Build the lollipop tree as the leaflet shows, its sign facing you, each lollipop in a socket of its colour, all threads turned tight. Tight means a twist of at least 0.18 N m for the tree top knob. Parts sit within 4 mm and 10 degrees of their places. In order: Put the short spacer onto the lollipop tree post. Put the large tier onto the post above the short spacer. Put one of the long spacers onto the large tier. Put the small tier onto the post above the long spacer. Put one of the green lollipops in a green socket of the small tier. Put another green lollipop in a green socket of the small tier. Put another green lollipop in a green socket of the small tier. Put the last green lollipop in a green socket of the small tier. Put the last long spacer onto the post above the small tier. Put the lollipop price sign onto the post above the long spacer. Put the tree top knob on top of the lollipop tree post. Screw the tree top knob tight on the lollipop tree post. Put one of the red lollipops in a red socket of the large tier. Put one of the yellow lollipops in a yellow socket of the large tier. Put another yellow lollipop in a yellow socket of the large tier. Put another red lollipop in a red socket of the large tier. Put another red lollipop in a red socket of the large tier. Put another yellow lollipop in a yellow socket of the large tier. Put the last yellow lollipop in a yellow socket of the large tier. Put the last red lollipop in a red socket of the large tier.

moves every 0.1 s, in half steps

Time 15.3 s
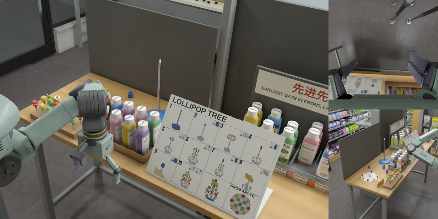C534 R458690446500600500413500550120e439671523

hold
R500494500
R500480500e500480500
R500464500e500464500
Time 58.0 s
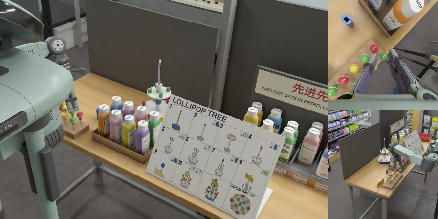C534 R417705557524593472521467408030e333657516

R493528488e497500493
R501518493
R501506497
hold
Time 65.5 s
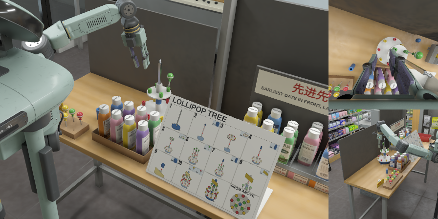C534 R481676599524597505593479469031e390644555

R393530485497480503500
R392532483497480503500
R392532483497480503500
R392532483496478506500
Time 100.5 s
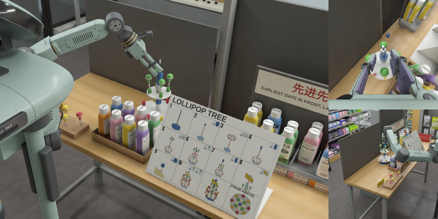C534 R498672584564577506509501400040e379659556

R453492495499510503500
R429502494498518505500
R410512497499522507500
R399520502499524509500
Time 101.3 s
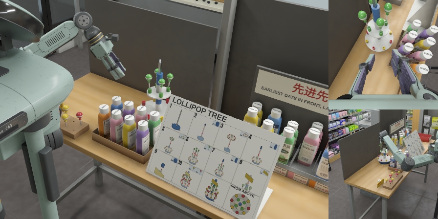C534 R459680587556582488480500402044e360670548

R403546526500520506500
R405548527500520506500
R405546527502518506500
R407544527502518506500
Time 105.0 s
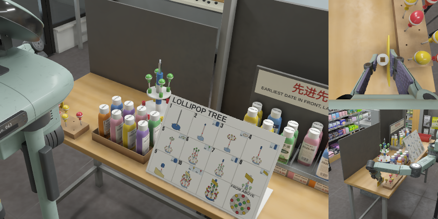C534 R389724606539587470439500421027e345676536

R543454494499496498500
R564444487499496498500
R578432486499494498500
R583428486499494498500
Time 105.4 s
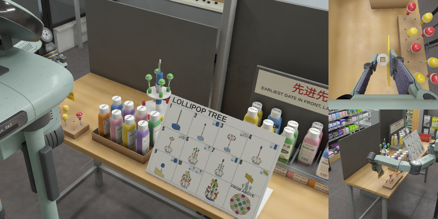C534 R403711603541587471442500419027e346671537

R583430486500494496500e515462509
R585428485
R584428488499496498500
R582432490
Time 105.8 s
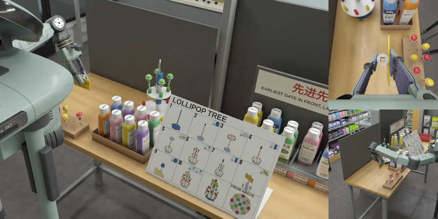C534 R422695600543586472445501417027e351662540

R584432490500498500500
R584430490
R584430488502498499500
R582432489
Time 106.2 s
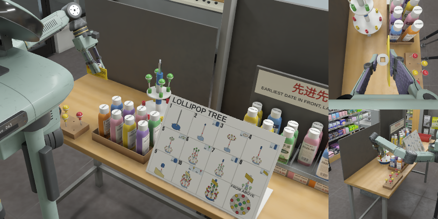C534 R440680598543586474445501416027e360654545

R585430487e555456519
R587434486e559456517
R591438485500498500500e563460518
R593442484e564466515
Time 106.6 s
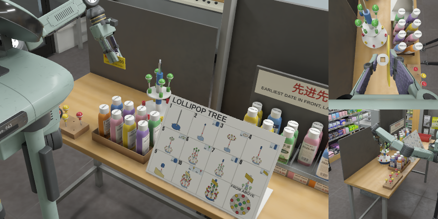C534 R460666594543587474446501416027e373644549

R594446481e569468515
R596452481e573474516
R597458478500500500500e580492522
R601462477500502500500
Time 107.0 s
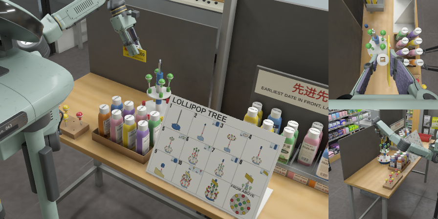C534 R481655590542587473446501416027e390640553

R602468476500502500500
R594474475501502502500
R583480477
R557492486
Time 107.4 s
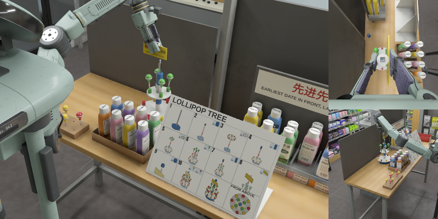C534 R501650585541587472444500417027e409636554

R531504492
R510506498
hold
hold
hold
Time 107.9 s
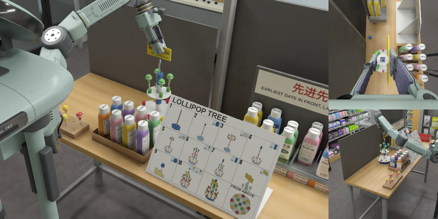C534 R503651584541587473444500417027e411637554

R500512500
R500524500497502499500
R498528501
R500528500
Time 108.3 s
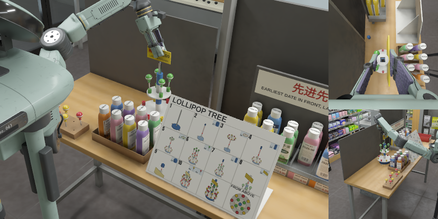C534 R503655584541586471444500417027e409639555

R500528500
R500528500
R498530501
R500530500
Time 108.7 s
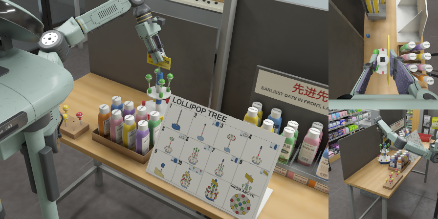C534 R503662584541587472444500417027e407642556

R500530500
R500530500
R500528500
R500524500
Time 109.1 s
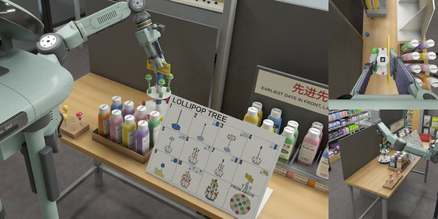C534 R503668584541586471444500417027e405645558

R500514500
R500506500
hold
hold
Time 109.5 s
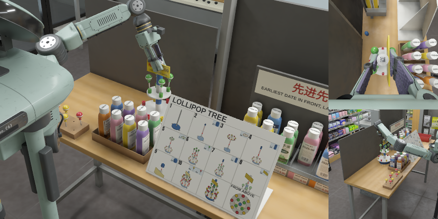C534 R503670584541586471444500417027e404646558

R500500500500500500511
hold
hold
hold
